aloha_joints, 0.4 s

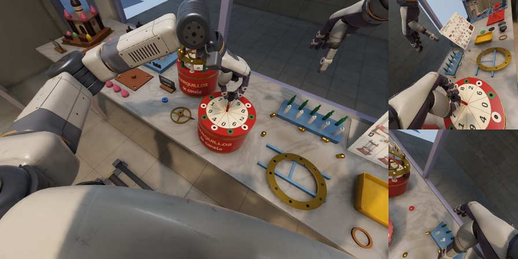R joints 85 44 -56 103 62 -98 48, 589 -208 311, 0 0 -100, 100 0 0, 96, tips 15 -12 123, 21 106 124, 4 106 125, -13 107 122, -28 104 102. L joints 77 33 -64 111 82 -72 11, 480 -2 218, -3 -6 -100, -42 91 -4, 14, tips 15 -32 124, 24 -60 125, 6 -62 125, -10 -43 56, -22 -42 51. Torso joints 633. Camera 118 18 551, 53 14 -84, 26 -97 0
[1.341, 0.575, -1.123, 1.944, 1.424, -1.254, 0.193, 0.14, 0.015, -0.032, 0.124, 0.024, -0.060, 0.125, 0.006, -0.062, 0.125, -0.010, -0.043, 0.056, -0.022, -0.042, 0.051, 1.485, 0.764, -0.975, 1.798, 1.085, -1.713, 0.842, 1.00, 0.015, -0.012, 0.123, 0.021, 0.106, 0.124, 0.004, 0.106, 0.125, -0.013, 0.107, 0.122, -0.028, 0.104, 0.102, 0.633]

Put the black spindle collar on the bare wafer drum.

[1.333, 0.576, -1.127, 1.945, 1.416, -1.248, 0.191, 0.00, 0.016, -0.041, 0.122, 0.023, -0.055, 0.123, 0.006, -0.058, 0.124, -0.010, -0.043, 0.056, -0.021, -0.042, 0.051, 1.484, 0.763, -0.975, 1.797, 1.085, -1.713, 0.842, 1.00, 0.015, -0.012, 0.123, 0.021, 0.106, 0.124, 0.004, 0.106, 0.125, -0.013, 0.107, 0.122, -0.028, 0.104, 0.102, 0.633]
